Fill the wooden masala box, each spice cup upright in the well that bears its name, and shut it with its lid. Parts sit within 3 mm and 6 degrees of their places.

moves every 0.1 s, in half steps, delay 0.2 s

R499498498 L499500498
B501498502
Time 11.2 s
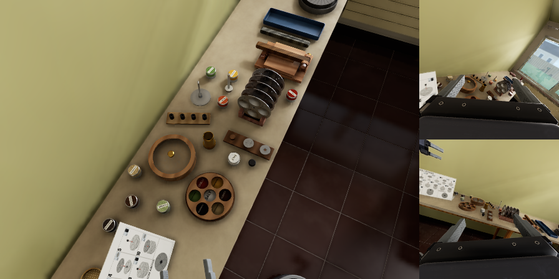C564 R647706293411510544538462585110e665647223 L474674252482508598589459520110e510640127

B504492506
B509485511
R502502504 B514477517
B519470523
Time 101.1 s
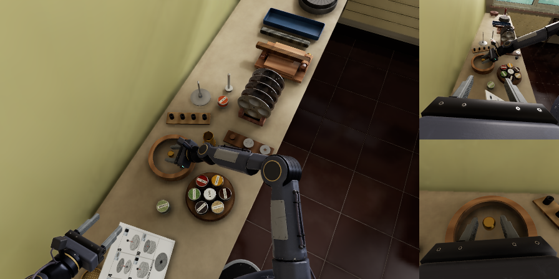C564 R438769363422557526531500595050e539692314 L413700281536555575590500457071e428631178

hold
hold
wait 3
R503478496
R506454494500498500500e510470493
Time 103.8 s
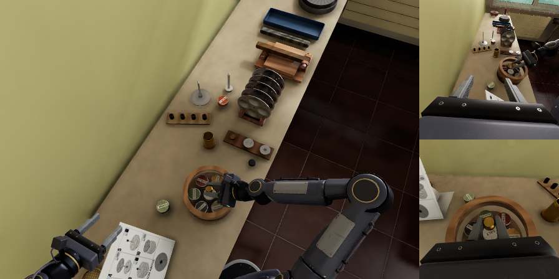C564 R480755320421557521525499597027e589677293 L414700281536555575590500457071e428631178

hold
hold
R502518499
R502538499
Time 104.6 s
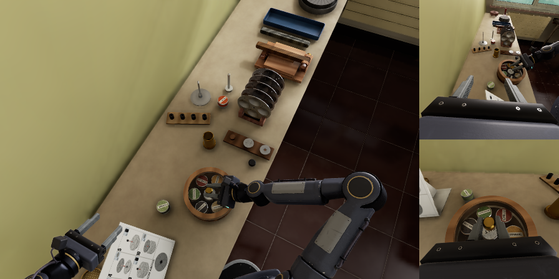C564 R480763320421557521525500597027e590686297 L414700281536555575590500457071e428631178

hold
hold
hold
R501498497
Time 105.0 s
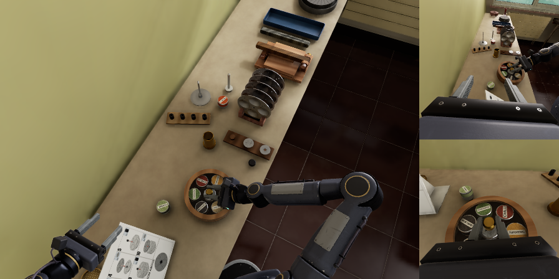C564 R480766320420557521525499597027e591689298 L414700281536555575590500457071e428631178

hold
hold
hold
R499498498500500500523
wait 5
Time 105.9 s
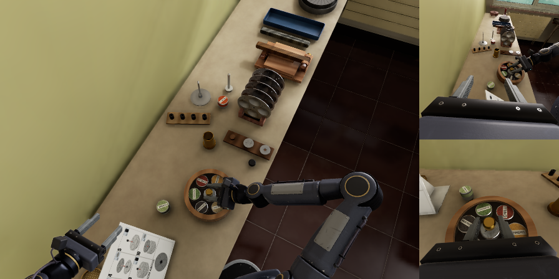C564 R480766320420557521525500597047e591689298 L414700281536555575590500457071e428631178

R502498499
R509482495
R517460493500500500505
R523430492
R526408493500500500515
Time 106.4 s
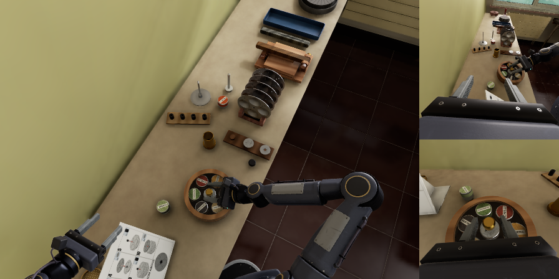C564 R480765320420557521525500597050e591688297 L414700281536555575590500457071e428631178

R545416487
R568440479500498500519
R571466480
R558484485
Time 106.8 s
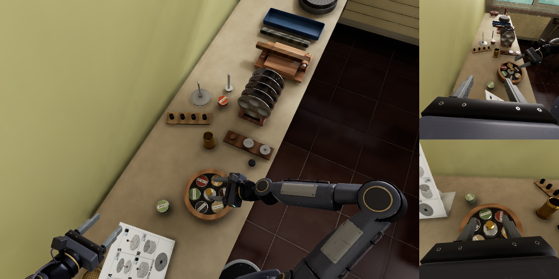C564 R487748318421557521525499597065e594669284 L414700281537555575590500457071e428631178

R534496491
hold
hold
R499498498
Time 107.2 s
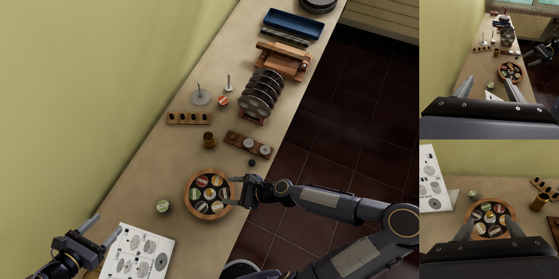C564 R499744315421557520525500597070e600664271 L414700281537555575590500457071e428631178

hold
hold
hold
hold
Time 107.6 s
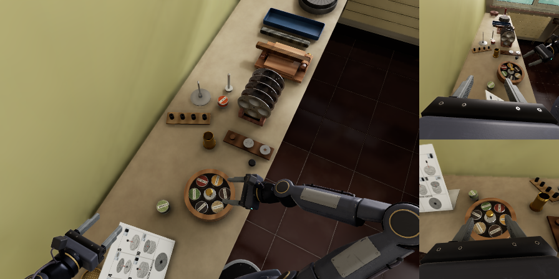C564 R499744315421557520524500597070e600664271 L414700281536555575590500457071e428631178

hold
hold
hold
hold
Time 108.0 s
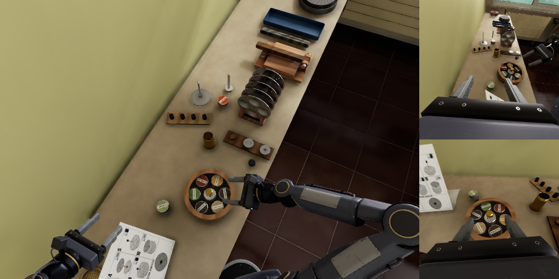C564 R499744315421557520524500597070e601664271 L414700281536555575590500457071e428631178

hold
hold
hold
hold
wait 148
done
